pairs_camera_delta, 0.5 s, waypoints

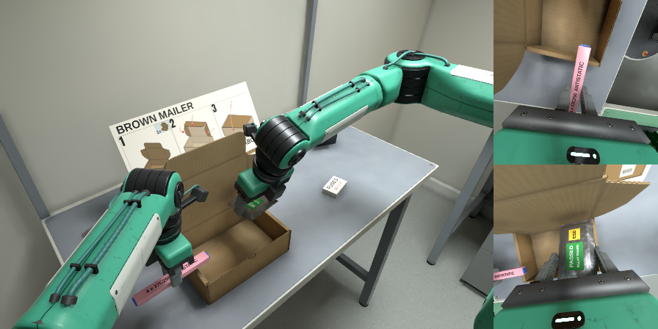R 15 83 730, -22 59 78, 78 -37 50, 71. L -142 209 625, 0 80 60, 65 45 -61, 19. Base. Camera 646, 0 -81 -59

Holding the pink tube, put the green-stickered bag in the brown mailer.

R: position x=-24 y=+17 z=-14 rotation rx=+3.1 ry=-1.7 rz=+2.2 grip=-2 | L: position x=+0 y=+0 z=+0 rotation rx=+0.0 ry=+0.0 rz=+0.1 grip=-2 | base forward=+0 left=+0 turn_left=+0.0
